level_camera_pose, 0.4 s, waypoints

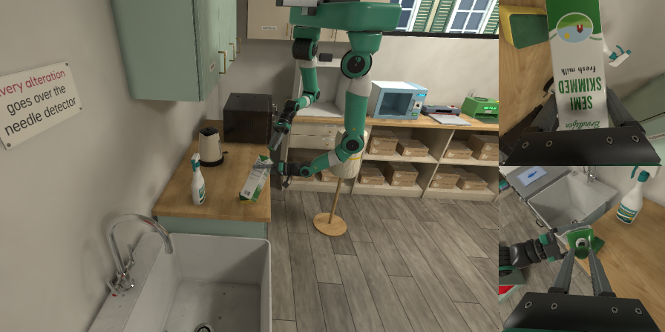R 131 579 1164, -42 70 -58, -66 21 72, 26. L 61 670 1097, -91 24 34, -40 -72 -56, 67. Base. Camera 860, 1 51 86, 100 -3 0
R533645541458570442434521572026 L515667524409524534460428444067 B500500500

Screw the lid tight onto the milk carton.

R529650536458570442434521572018 L515667524409524534460427444057
